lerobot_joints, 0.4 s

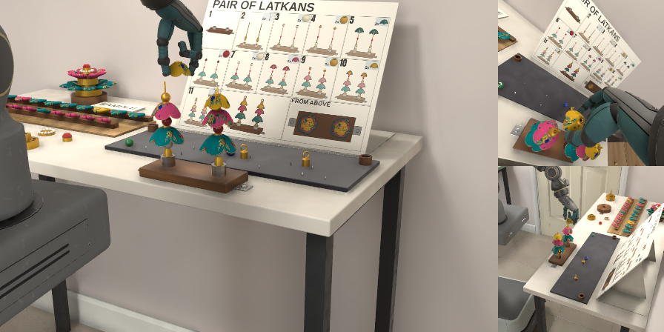R joints -13 6 -16 115 -20 33 38, 485 -38 176, -10 5 -99, 89 -44 -11, 23, tips 12 14 104, 13 62 105, 5 37 60. Torso joints 464. Camera -422 -512 344, 88 35 -31, 36 -93 0
{"j1.pos": -13.3, "j2.pos": 5.6, "j3.pos": -16.0, "j4.pos": 115.1, "j5.pos": -19.6, "j6.pos": 32.6, "j7.pos": 38.0, "grip.pos": 29, "thumb_x.pos": 11.7, "thumb_y.pos": 13.5, "thumb_z.pos": 104.2, "index_x.pos": 13.2, "index_y.pos": 62.3, "index_z.pos": 105.1, "middle_x.pos": 5.2, "middle_y.pos": 36.5, "middle_z.pos": 60.2, "t1.pos": 464.1}

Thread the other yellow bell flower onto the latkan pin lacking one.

{"j1.pos": -13.9, "j2.pos": 5.0, "j3.pos": -16.0, "j4.pos": 115.7, "j5.pos": -20.7, "j6.pos": 33.0, "j7.pos": 39.9, "grip.pos": 24, "thumb_x.pos": 12.7, "thumb_y.pos": 16.5, "thumb_z.pos": 104.2, "index_x.pos": 13.4, "index_y.pos": 59.5, "index_z.pos": 104.7, "middle_x.pos": 5.2, "middle_y.pos": 36.5, "middle_z.pos": 60.6, "t1.pos": 464.1}
